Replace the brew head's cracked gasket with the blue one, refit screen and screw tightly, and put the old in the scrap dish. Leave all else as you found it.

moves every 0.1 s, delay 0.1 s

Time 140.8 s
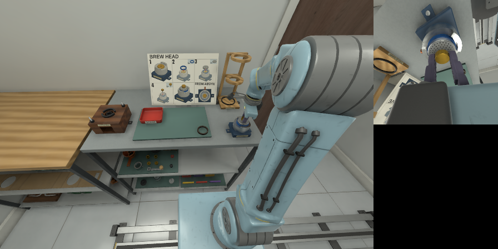C547 R572608360500600500465500406024e547522291

R505501495499554500500
R504501495499553501500
R503501494499552501500
R501501494499547501500
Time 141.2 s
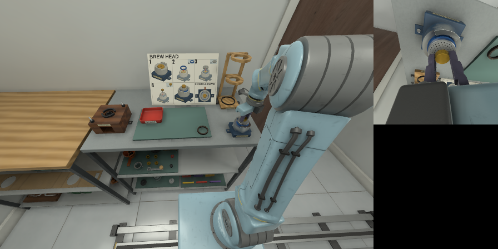C547 R574608359500600500408500460024e546522291

R501501495500543501500
R500501496500532501500
hold
R500501499500503500500
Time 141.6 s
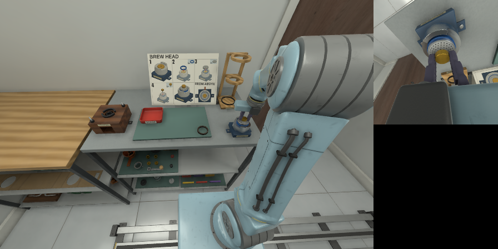C547 R574608357500600500402500520024e544521290

hold
hold
hold
R502501501500484500510
R504501503500467500508
